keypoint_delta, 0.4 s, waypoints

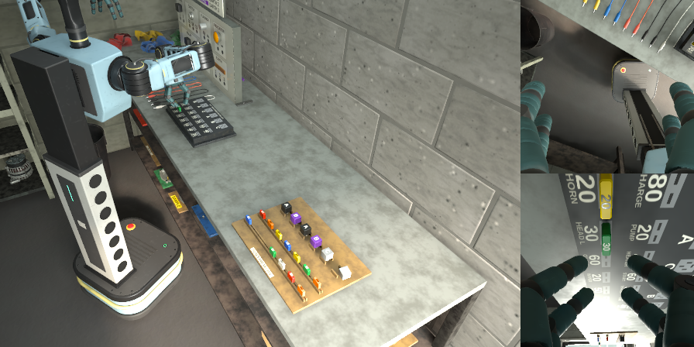R -349 891 1607, 24 90 -37, 87 -3 50, 36, tips 18 -25 131, 19 27 131, -19 22 131, -19 -22 131. L -658 567 1810, 0 100 0, 85 0 -53, 112, tips 19 66 131, 19 -66 131, -19 -66 131, -19 66 131. Base. Camera 1828, 1 63 78, 100 -1 0

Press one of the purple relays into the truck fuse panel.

R617478381494499497502499501t500498501i500500500m500505500r500495500 L501500499500500500500499500 B500500500
